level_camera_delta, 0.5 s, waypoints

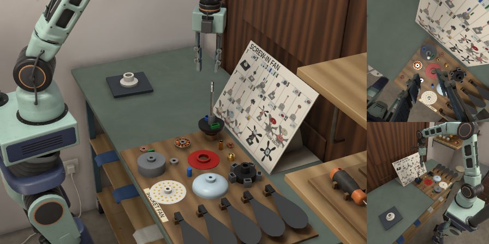R 71 813 1581, -1 100 -1, 98 1 -21, 42. Base. Camera 1122, 0 54 84, 100 1 0

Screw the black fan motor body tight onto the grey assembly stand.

R518529527500492499500 B500500500
